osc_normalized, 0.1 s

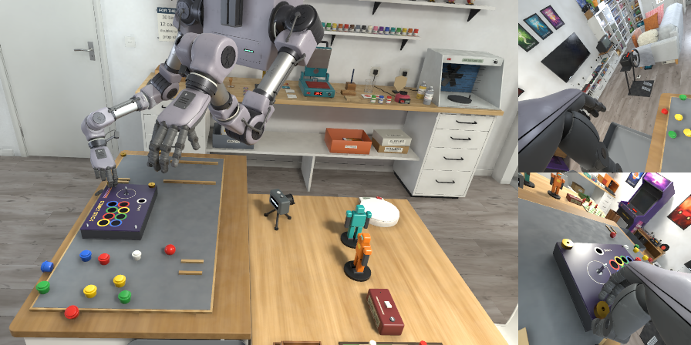R 369 -358 951, 0 0 -100, 34 94 0, 31, tips 15 24 124, 23 70 125, 5 69 125, -11 40 66, -27 38 59. L 589 255 1362, 0 0 -100, -100 0 0, 96, tips 15 12 123, 26 -105 124, 5 -106 125, -16 -106 122, -40 -102 103. Base. Camera 1079 794 1723, -73 -48 -48, -58 81 7

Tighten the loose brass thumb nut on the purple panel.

[0.000, 0.000, 0.000, 0.000, 0.000, 0.000, 0.44, 0.000, 0.023, 0.000, 0.001, -0.012, 0.000, 0.000, -0.013, 0.000, 0.000, 0.000, 0.000, 0.000, 0.000, 0.000, 0.000, 0.000, 0.000, 0.000, 0.000, 0.000, -1.00, 0.000, 0.000, 0.000, 0.000, 0.000, 0.000, 0.000, 0.000, 0.000, 0.000, 0.000, 0.000, 0.000, 0.000, 0.000, 0.000, 0.000, 0.000]
